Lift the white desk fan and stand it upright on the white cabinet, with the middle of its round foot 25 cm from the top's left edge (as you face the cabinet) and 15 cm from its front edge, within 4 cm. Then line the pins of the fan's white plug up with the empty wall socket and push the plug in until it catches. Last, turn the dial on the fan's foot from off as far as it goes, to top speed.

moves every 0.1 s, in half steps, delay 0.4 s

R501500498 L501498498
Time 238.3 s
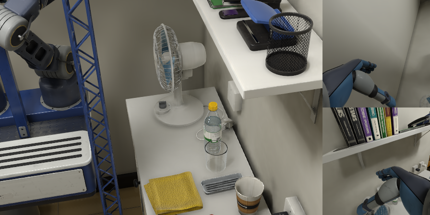C537 R477655634551549570579505439081t513490603i518589604m503590605r489590602e388647549 L335696687599515497491540409081t513510603i518411604m503411605r489410602e301632629

hold
R503504499497500501500
R508512501494498504500
R512520502492498505500
R515530506488498508500e506484517
R519540507485496512500e505478525
R521546506482496513500e509474529
R523554502480496514500e513472533
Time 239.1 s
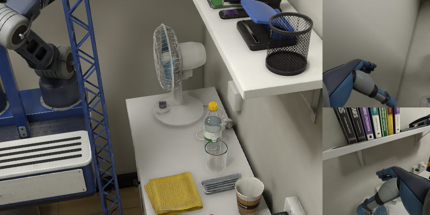C537 R478658635550553569579505439081t513490603i518589604m503590605r489590602e389646551 L335696687599515497491540409081t513510603i518411604m503411605r489410602e301632629

R525562503477494517500e516470538
R526568499476494519500e518468545
R526572493474494518500e517466551
R525576486473494520500e518466556
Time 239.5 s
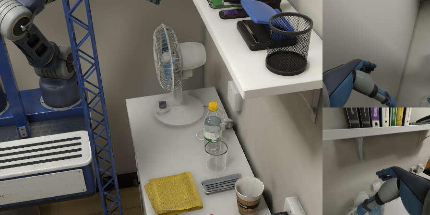C537 R482668636542566563581504441081t513490603i518589604m503590605r489590602e391640557 L335696687599515497491540409081t513510603i518411604m503411605r489410602e301632629

R523578479472496519500e518466562
R523578472472496519500e519466569
R522576463472496519500e519468575
R521572454472496519500e520472580
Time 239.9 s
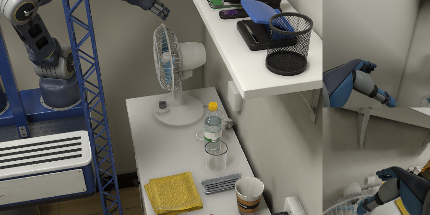C537 R487682635531580552583504444081t513490603i518589604m503590605r489590602e393635564 L335696687599515497491540409081t513510603i518411604m503411605r489410602e301632629

R522566446473496516500e520474584
R523558438474496512500e521478587
R526550429476496508500e524484590
R532540426478494501500e527490589
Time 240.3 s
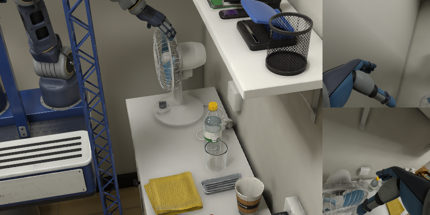C537 R491700628517592534584505446081t513490603i518589604m503590605r489590602e397628579 L335696687599515497491540409081t513510603i518411604m503411605r489410602e301632629

R536526432485492494500e529496577
R536516443491490490500
R534512449495488490500
R529514451497488490500
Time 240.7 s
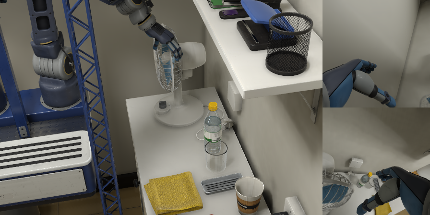C537 R496712614509598516585501448081t513490603i518589604m503590605r489590602e402623598 L335696687599515497491540409081t513510603i518411604m503411605r489410602e301632629

R524518451498488493500
R519522454500486494500
R516526457502484494500
R511528466506482496500
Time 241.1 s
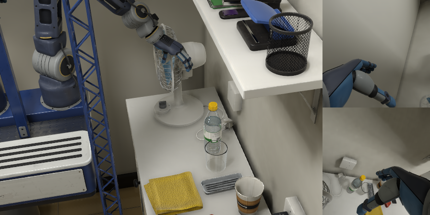C537 R504716602514598511589492455081t513490603i518589604m503590605r489590602e408623611 L335696687599515497491540409081t513510603i518411604m503411605r489410602e301632629

R505528476510480497500e548512497
R499528485511478498500e542512484
R495528490513478499500e541512481
R490528492517480500500e542514479
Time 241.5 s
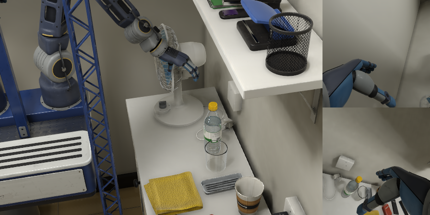C537 R508722593517598514594488467081t513490603i518589604m503590605r489590602e421625617 L335696687599515497491540409081t513510603i518411604m503411605r489410602e301632629

R486526493519482501500e539514474
R481524493522482499500e535514470
R479520494522482499500e533516468
R478518496522484499500e530514466
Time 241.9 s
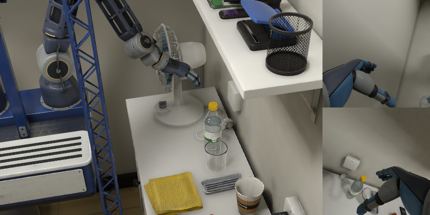C537 R507729591515595527598490481081t513490603i518589604m503590605r489590602e430628613 L335696687599515497491540409081t513510603i518411604m503411605r489410602e301632629

R478514496522486499500e527514463
R476510495524488498500e522514463
R475506497522490498500e518514464
R477506498522492499500e514512467
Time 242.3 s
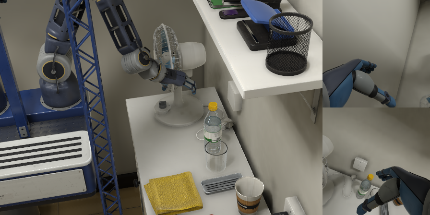C537 R503733591511591541599492492081t513490603i518589604m503590605r489590602e436630608 L335696687599515497491540409081t513510603i518411604m503411605r489410602e301632629

R478502496520492499500e512512468
R481500495518494498500e510512472
R484498496516494497500e507508475
R485498499513494499500e506508477
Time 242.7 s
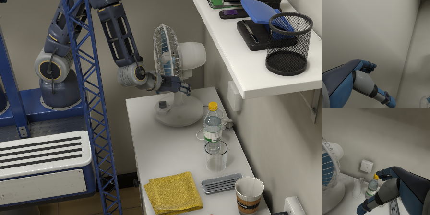C537 R498735592508583556600492499081t513490603i518589604m503590605r489590602e441633601 L335696687599515497491540409081t513510603i518411604m503411605r489410602e301632629

R488498498511496498500e505506481
R491498497509498499500
R493498495504500500500
R497498497503500499500
